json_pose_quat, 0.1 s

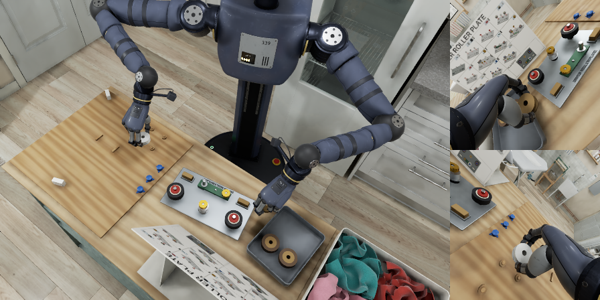R 405 -333 98, 0 0 -100, 99 -17 0, 39, tips 15 19 124, 24 73 125, 6 73 125, -10 43 56, -22 41 51. L 553 138 101, 0 0 -100, -80 60 0, 39, tips 15 -18 124, 24 -72 125, 6 -73 125, -10 -42 56, -22 -42 51. Base. Camera 1061 75 1075, -57 -9 -82, -23 97 5
{"right": {"position": [0.405, -0.333, 0.098], "rotation": [0.001, -0.765, -0.644, 0.000], "gripper": 0.039, "thumb": [0.015, 0.019, 0.124], "index": [0.024, 0.073, 0.125], "middle": [0.006, 0.073, 0.125], "ring": [-0.010, 0.043, 0.056], "little": [-0.022, 0.041, 0.051]}, "left": {"position": [0.553, 0.138, 0.101], "rotation": [0.001, -0.447, 0.894, -0.002], "gripper": 0.039, "thumb": [0.015, -0.018, 0.124], "index": [0.024, -0.072, 0.125], "middle": [0.006, -0.073, 0.125], "ring": [-0.010, -0.042, 0.056], "little": [-0.022, -0.042, 0.051]}, "base": [0.000, 0.000, 0.000]}

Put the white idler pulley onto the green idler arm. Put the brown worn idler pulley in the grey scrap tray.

{"right": {"position": [0.427, -0.282, 0.102], "rotation": [0.001, -0.749, -0.663, 0.001], "gripper": 0.025, "thumb": [0.016, 0.036, 0.120], "index": [0.023, 0.064, 0.123], "middle": [0.006, 0.064, 0.122], "ring": [-0.010, 0.042, 0.056], "little": [-0.021, 0.041, 0.051]}, "left": {"position": [0.565, 0.185, 0.080], "rotation": [0.000, -0.433, 0.901, 0.002], "gripper": 0.025, "thumb": [0.017, -0.036, 0.121], "index": [0.023, -0.063, 0.123], "middle": [0.006, -0.066, 0.123], "ring": [-0.011, -0.042, 0.056], "little": [-0.021, -0.041, 0.051]}}
